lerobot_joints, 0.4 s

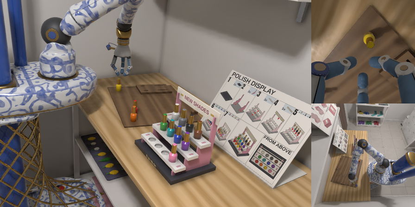R joints -150 -53 -115 123 -66 53 77, 410 139 123, 0 0 -100, 100 0 0, 25, tips 0 -21 146, 17 10 146, -18 10 147. Torso joints 588. Base. Camera -201 -1143 626, 50 76 -42, 86 -51 10
{"j1.pos": -149.8, "j2.pos": -52.7, "j3.pos": -114.6, "j4.pos": 123.3, "j5.pos": -65.6, "j6.pos": 52.5, "j7.pos": 76.5, "grip.pos": 18, "thumb_x.pos": 0.0, "thumb_y.pos": -20.6, "thumb_z.pos": 146.2, "index_x.pos": 17.4, "index_y.pos": 10.0, "index_z.pos": 146.1, "middle_x.pos": -18.1, "middle_y.pos": 10.1, "middle_z.pos": 146.6, "t1.pos": 588.2, "forward.pos": 0.0, "left.pos": 0.0, "turn_left.pos": 0.0}

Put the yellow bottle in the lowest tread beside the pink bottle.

{"j1.pos": -156.4, "j2.pos": -56.2, "j3.pos": -117.8, "j4.pos": 119.7, "j5.pos": -67.8, "j6.pos": 52.1, "j7.pos": 79.8, "grip.pos": 18, "thumb_x.pos": 0.0, "thumb_y.pos": -20.7, "thumb_z.pos": 146.2, "index_x.pos": 17.7, "index_y.pos": 10.1, "index_z.pos": 146.2, "middle_x.pos": -17.9, "middle_y.pos": 10.1, "middle_z.pos": 146.7, "t1.pos": 588.2, "forward.pos": 0.0, "left.pos": 0.0, "turn_left.pos": 0.0}
